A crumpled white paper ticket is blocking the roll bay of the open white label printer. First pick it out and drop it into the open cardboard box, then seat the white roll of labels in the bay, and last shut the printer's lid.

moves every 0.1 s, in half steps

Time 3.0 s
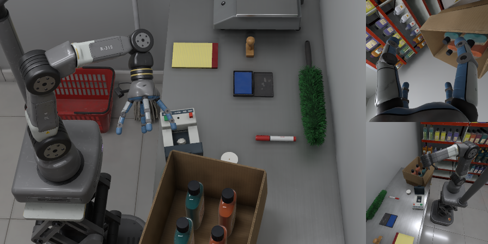C555 R452834475507554416598513516126t500427623i572500623m500572623r428500623e386796494

R498498498
Ri502500499r498500499
Ri509500496r491500496
Ri512500494r488500494
Ri520500488r480500488
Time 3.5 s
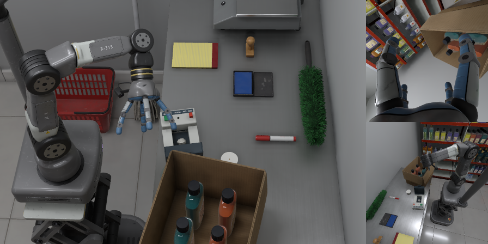C555 R452834475507554416598513516126t500427623i581500619m500572623r419500619e386796494

hold
Ri512500491r488500491
Ri506500495r494500495
hold
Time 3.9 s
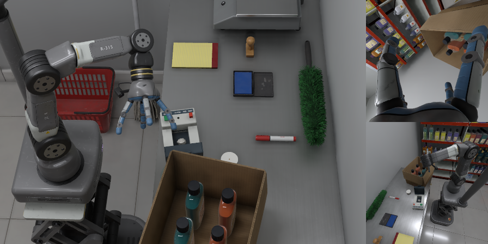C555 R452834475507554416598513516126t500427623i595500610m500572623r405500610e386796494

Rt500501500m500499500
R500504500504496501500t500512500m500488500
R503512505510488502500
R506524513520476501500t500511500m500489500
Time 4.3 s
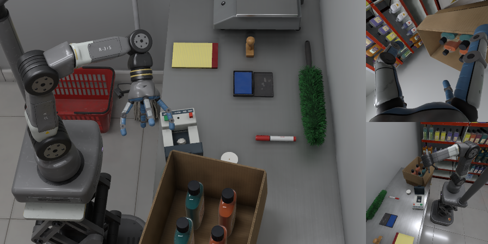C555 R453836477511558419597513522110t500438624i596500609m500562624r404500609e385796494

R509536522530466501500t500507499m500490499
R511546532536458500500t500506500m500490500
R514552541539452498500t500505500m500489500
R517558549541452498500t500506500m500488500
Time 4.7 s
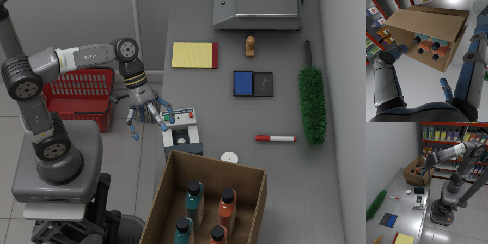C555 R456848485534576445584502554092t500445623i596500609m500551623r404500609e376796489

R518562555541454498500t500507500m500489500
R519564560536458500500t500508500m500489500
R523568562534460505500t500508500m500488500
R524572567529464509500t500508500m500488500
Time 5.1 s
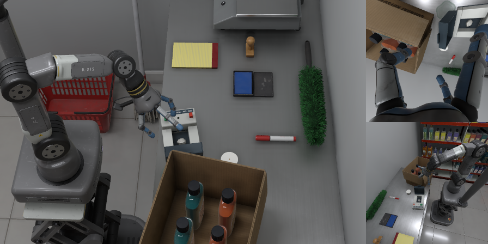C555 R461863500543588478564487575070t500454623i596500609m500538624r404500609e373796489

R524574567524468512500t500507500m500488500
R524576569522472516500t500511500m500488500
R524574567520474517500t500512500m500494500
R524576569517476523500t500512500m500495500
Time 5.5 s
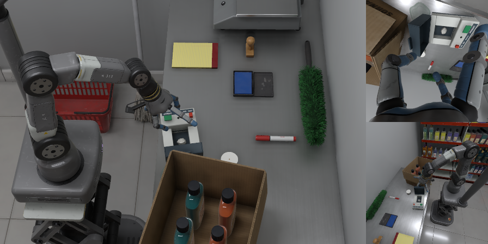C555 R466879515535594500550481585047t500466623i596500609m500527624r404500609e385796493

R524574567512480528500m500497499
R522572564509480532500t500508497i499500501m500485494r501500501
R519570562511482534500t500505500i500500499m500499500r500500499
R515566549509484530500t500509497i499500501m500488496r501500501
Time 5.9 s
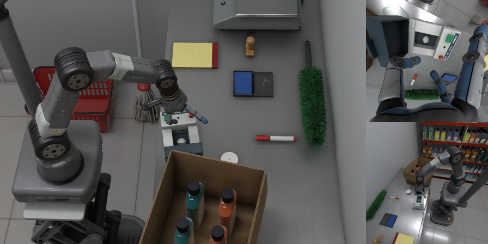C555 R470896529510599510542486590030t500475622i595500610m500519621r405500610e406803501

R509566534508488524500t500516493i497500502m500481490r503500502
R504562515506492515500t500500501i502500498m500505502r498500498
R501558496505496507500t500495503m500511504r498500498
R500548488
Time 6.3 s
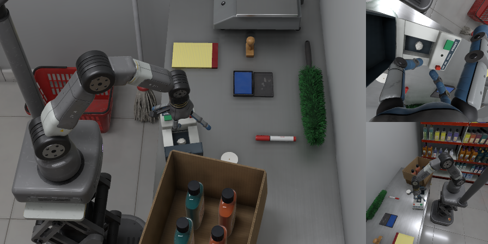C555 R471909532500599514539487591027t500478622i595500609m500519622r405500609e418811505

R498534488500500500500
R497518491
hold
hold
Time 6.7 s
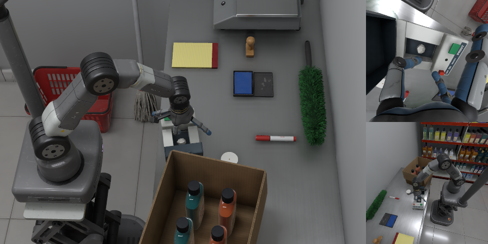C555 R471913531500599514539488591034t500476623i596500608m500524623r404500609e421813505

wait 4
R496496497
R497494495
hold
hold
hold
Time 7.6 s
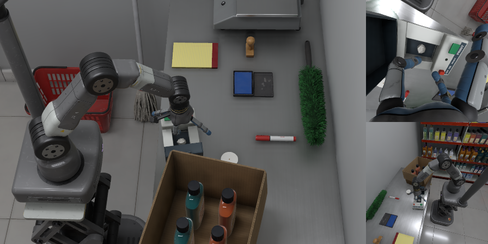C555 R471913531500599514539487591034t500476623i596500608m500524623r404500609e420813505

R497508495500500502500
R495522491499500504500
R494536489497500506500
R494546487497498506500
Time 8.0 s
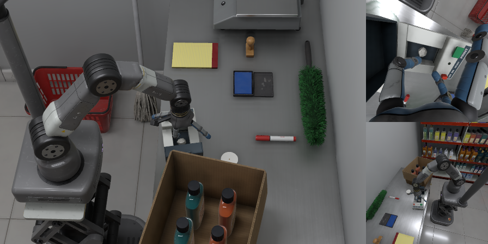C555 R470918529497599512539490591034t500476623i596500608m500524623r404500609e423815505

R494548489497498506500
R495544493
R497538495
R498530498
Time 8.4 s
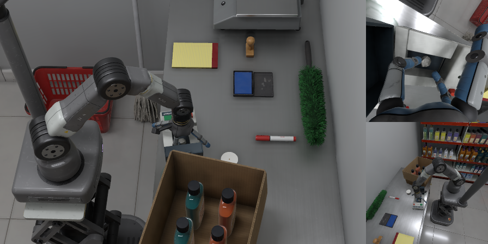C555 R470928528494599511539492592034t500476623i596500608m500524623r404500609e428821507

R498524498
R498520498
R498514498
R498510498
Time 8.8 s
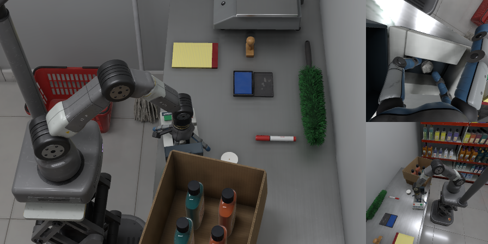C555 R470933528495599511539492592034t500477623i596500608m500524623r404500609e430823507

Rt500499500
R496502497
Rt500497501
hold
Rt500503501m500495500
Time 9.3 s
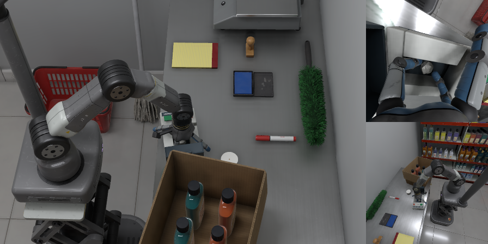C555 R470933528495599511539492592032t500478623i596500608m500523623r404500609e430824507

hold
Rt500505500m500495500
Rt500505500m500495500
Rt500505500m500495500
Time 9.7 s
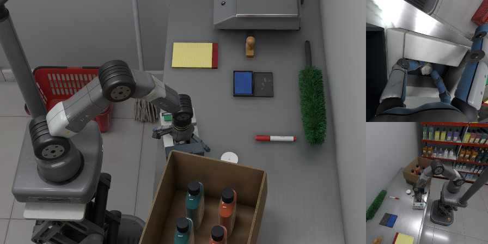C555 R469933528494599511539492592023t500483623i596500608m500519624r404500609e430824507

Rt500501499m500498499
Rt500503498i499500501m500493497r501500501
Rt500507496i495500504m500488494r505500504
Rt500509495m500486493
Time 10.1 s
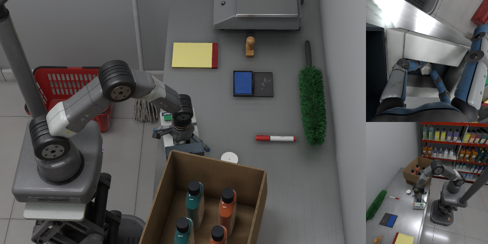C555 R470934528495599511539492592020t500483623i594500610m500517623r406500611e430824507

Ri495500504m500488494r505500504
Rt500509496i495500504r505500504
Ri495500504r505500504
Ri494500504r505500504
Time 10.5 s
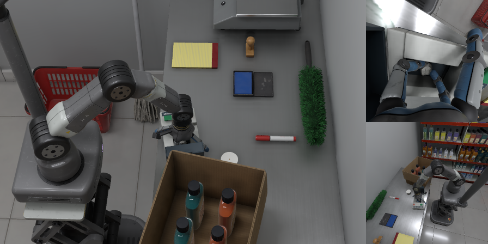C555 R470933528495599511538492592018t500485622i589500615m500516622r409500613e430824507

Ri494500504r506500504
R496492499i494500504m500488495
R496486499i494500503
R496474497i494500503r506500504
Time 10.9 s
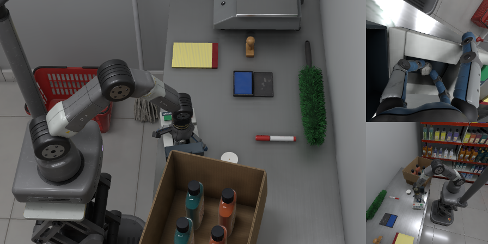C555 R469932528495599511538492592017t500485622i582500619m500516622r414500616e430823507

R498460498i495500503r506500503
R501444494500500498500i495500503r506500503
R502430490501498494500i496500502r506500503
R505418481502492488500i498500501r505500503
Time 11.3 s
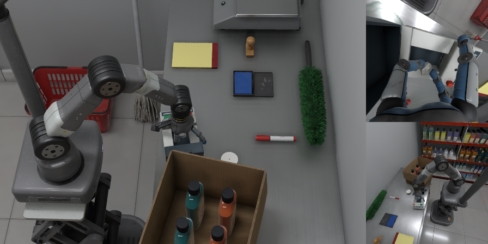C555 R470919527498599512537490592017t500485622i576500622m500515622r421500620e424816505

R509410469503486480500
R511406457502482472500
R510404449499480467500
R511404445497478467500
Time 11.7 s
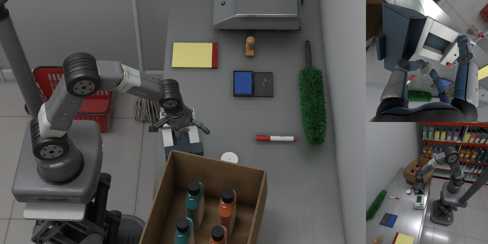C555 R474899518517598513521483596017t500485622i577500622m500515622r423500622e411805498

R511406443495478467500
R513408441491478466500
R514408439487476470500
R514410437484476475500
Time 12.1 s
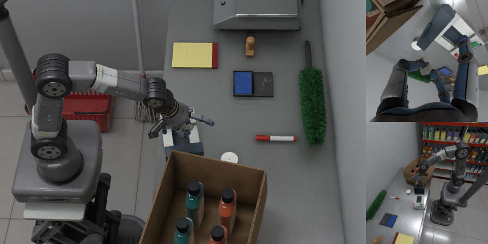C555 R477879505537592512500488599017t500485622i577500622m500515622r424500622e395798492

R514414437483476479500
R515424431478476482500
R516436424474474486500
R518462414469470489500
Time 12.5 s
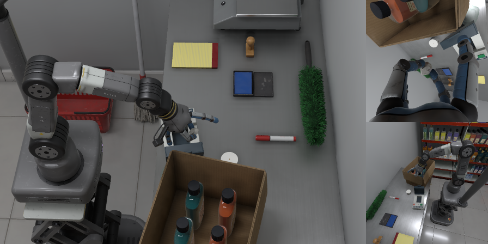C555 R481864490547588505480505598017t500485622i577500622m500515622r424500622e388796490

R520482402463466492500
R520498396458464495500
R520510396460464498500
R518516398460464500500
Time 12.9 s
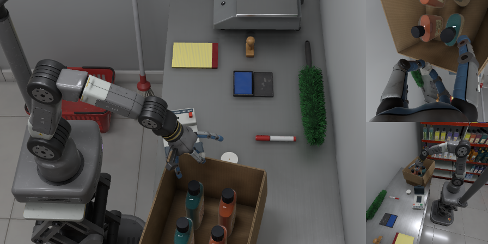C555 R486864467550586493455533583017t500485622i577500622m500515622r424500622e392797487

R514518399459466502500
R512520409461468502500
R509518420465472501500
R505514440474480500500
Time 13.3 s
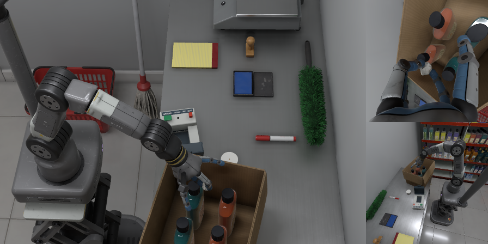C555 R489869448552584482438551560017t500485622i577500622m500515622r424500622e398799482

R502510462484488499500
R499504482492494499500
R497500493496498499500
hold
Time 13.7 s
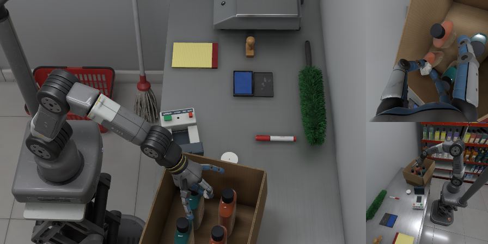C555 R490870445553582479436555554017t500485622i577500622m500515622r424500622e399800481

hold
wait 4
R498498502
hold
hold
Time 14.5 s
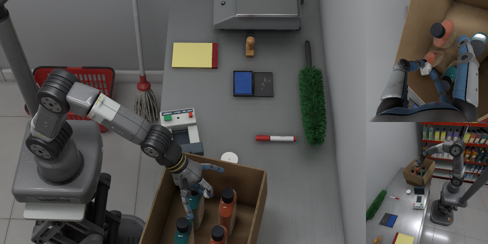C555 R490870445553582479436555554017t500485622i577500622m500515622r424500622e399800481

hold
Rt500497499i505500497m500502500r499500499
Ri506500497r506500503
Rt500496499
Rt500496500i506500497m500502500
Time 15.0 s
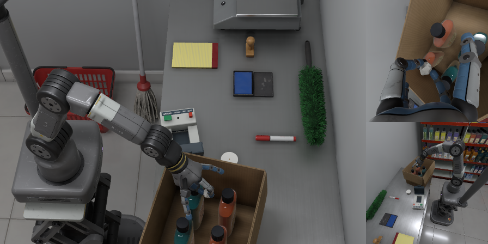C555 R490870445553582479436555554022t500481621i582500619m500517622r428500624e399800481

Rt500494501i506500497m500502500r506500502
Rt500493502m500502500r506500502
Rt500492502m500503500r506500502
Rt500492501i502500498m500504500r506500502
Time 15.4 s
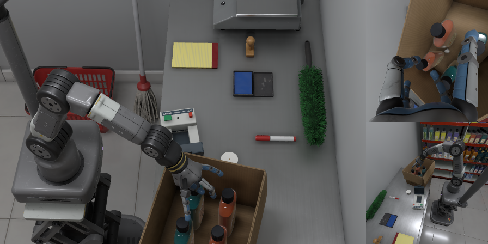C555 R490870445553582479436555554033t500473623i587500616m500520622r434500626e399800481

Rt500493501m500504501r506500502
Rt500493501i502500498m500504501r506500502
Rt500492501i502500498m500505501r506500502
Rt500493500i502500498r506500501
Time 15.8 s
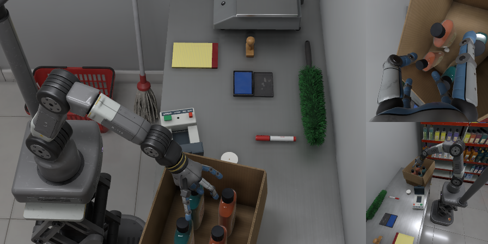C555 R490870445553582479436555554047t500464624i585500618m500524623r440500628e399800481

R498498502500498500500t500486499i505500497m500509501r514500502
R502494514495494503500m500509501r514500502
R507490532491486507500m500509500r514500501
R515482557484476510500i505500496m500509500r514500500
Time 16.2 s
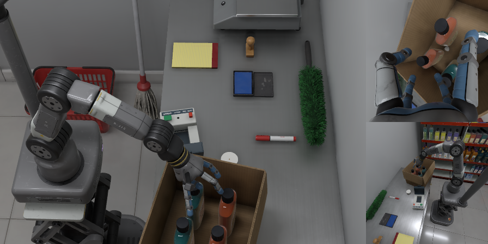C555 R491869450551583479430555546068t500452623i587500616m500533624r455500630e399800482

R518476580478468513500i505500496m500509500r514500500
R520474592474464512500m500509500r514500499
R519478596470462509500m500509499r514500498
R519488600468460509500i505500496m500508499r514500498
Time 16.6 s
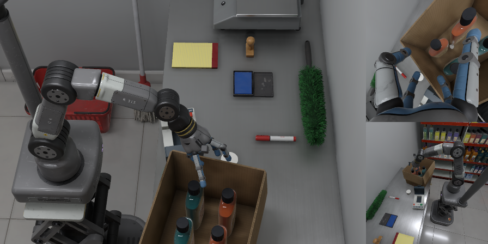C555 R496864470551582475417555513078t500452623i589500614m500543624r471500629e400799488

R519498600468460509500m500506499r513500497
R519512598468462509500r513500496
R518528594468464509500i504500496r513500496
R517548584470470513500i504500496r513500495
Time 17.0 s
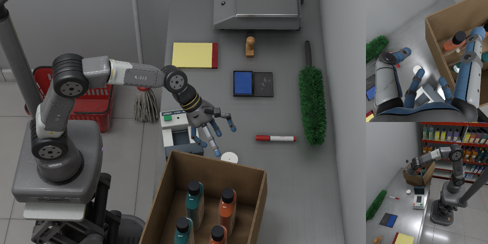C555 R500869491552580469415547477083t500452623i592500612m500548623r486500625e404801495

R515564571471476518500i504500496r512500494
R513578559470482522500r512500494
R508586550468488523500r512500493
R509586546466494521500r511500493
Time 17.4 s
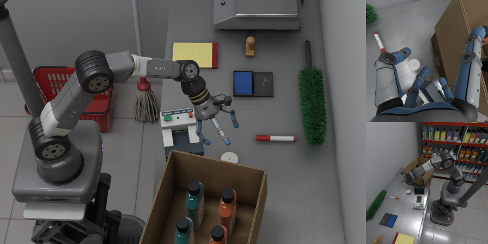C555 R502886504543579456413524458083t500452623i592500612m500548623r499500618e418810505

R512578542467496515500r511500492
R516568539470498509500r510500492
R519560535471502506500r510500491
R519556531473506502500r509500491
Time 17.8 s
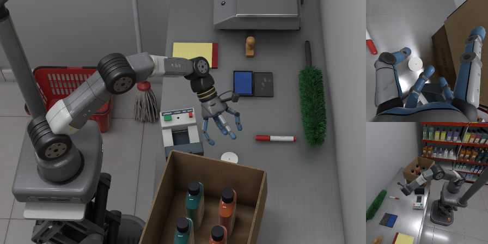C555 R506901512538569438411507454083t500452623i592500612m500548623r511500609e429828517

R513554530474506498500r506500493
R504554527474506496500r504500494
R496554526476508496500r502500495
R486554524479508495500r502500495
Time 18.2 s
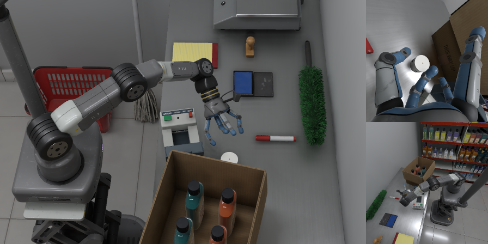C555 R507913518535556425409501459083t500452623i592500612m500548623r516500601e434849526

R481548519479508495500r502500495
R480536513485506496500r501500495
R483522505490504496500r501500496
R490510500r501500496
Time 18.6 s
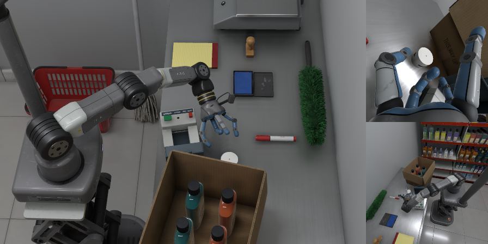C555 R503920521533546418407500462083t500452623i592500612m500548623r518500596e434865530

R494502497498500500500r501500496
Rr501500496
Rr500500496
Rr500500496
Rr500500496
Rr500500496
Ri504500496r500500496
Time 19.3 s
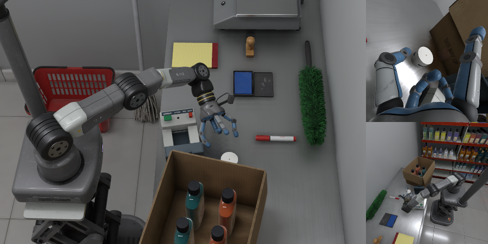C555 R503921521534546418407500462083t500452623i593500612m500548623r518500587e433866531

Rr500500496
Rr500500496
Rr499500496
Rr499500496
R496496497r499500496
hold
R498496498
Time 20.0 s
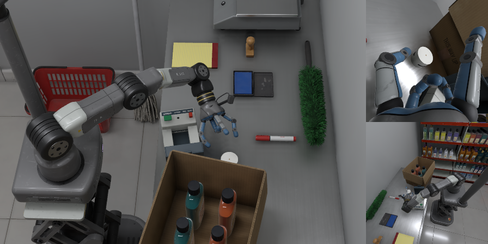C555 R503921521534546418407500462083t500452623i593500612m500548623r517500580e433866531

Rr500500499
R499500494
R502506488
R505514481
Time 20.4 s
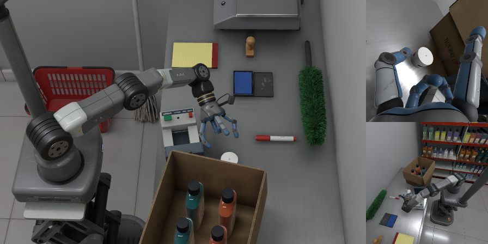C555 R504921520534546418407500462083t500452623i593500612m500548623r517500579e434866530

R508522473
R511524469
R511524471
R508522475
